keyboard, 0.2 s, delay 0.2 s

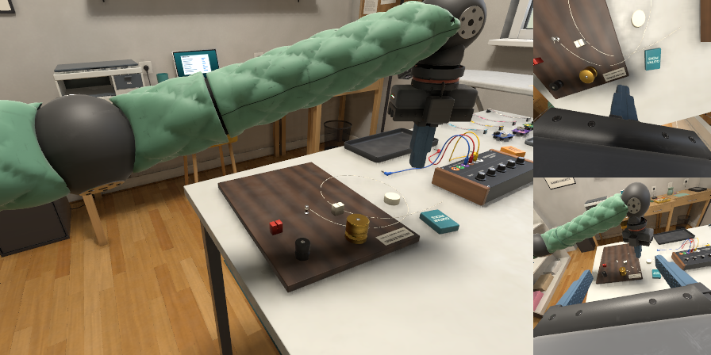R 300 50 241, -43 30 85, 88 -5 46, 110. L 251 216 476, 1 100 1, 99 -1 -13, 0. Camera 381, -1 46 89, 100 3 0

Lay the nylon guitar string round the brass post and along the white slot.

L> a2 f26 w28 i4 e1 l1 z16
